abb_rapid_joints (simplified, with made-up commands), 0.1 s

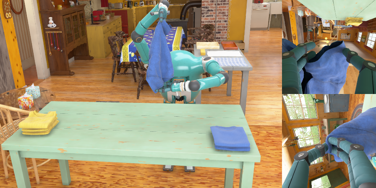R joints 170 52 -64 72 67 -101 -132, 539 -102 1425, 93 -1 -37, -37 0 -93, 0, tips 0 -5 142, 12 7 144, -12 6 144. L joints 113 42 -68 65 -17 55 11, 595 -120 999, -19 -97 -14, 98 -19 0, 61, tips 0 40 145, 12 -38 147, -12 -39 147. Torso joints 326. Base. Camera 2433 52 1661, -92 -15 -35, -14 99 -4
T_ROB_R: MoveAbsJ [170.4,51.6,-63.6,71.6,67.3,-101.2,-131.5], v10, fine, tool0;
T_ROB_R: g_MoveTo 0.0;
T_ROB_R: Set_thumb [0.0,-4.6,141.8];
T_ROB_R: Set_index [11.5,6.7,144.5];
T_ROB_R: Set_middle [-11.5,6.3,144.4];
T_ROB_L: MoveAbsJ [113.0,42.5,-67.9,64.9,-16.6,55.2,10.6], v10, fine, tool0;
T_ROB_L: g_MoveTo 60.9;
T_ROB_L: Set_thumb [0.0,39.5,145.3];
T_ROB_L: Set_index [11.5,-38.2,146.6];
T_ROB_L: Set_middle [-11.5,-38.6,146.6];
Set_torso [326.3];
Set_base [0.0,0.0,0.0];

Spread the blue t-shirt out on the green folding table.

T_ROB_R: Set_thumb [0.0,9.1,134.4];
T_ROB_R: Set_index [11.5,-6.2,138.5];
T_ROB_R: Set_middle [-11.5,-6.2,138.2];
T_ROB_L: MoveAbsJ [113.2,41.8,-68.0,64.9,-16.8,54.4,10.8], v60, fine, tool0;
T_ROB_L: g_MoveTo 61.7;
T_ROB_L: Set_thumb [0.0,39.1,145.4];
T_ROB_L: Set_index [11.5,-38.6,146.6];
T_ROB_L: Set_middle [-11.5,-38.5,146.6];
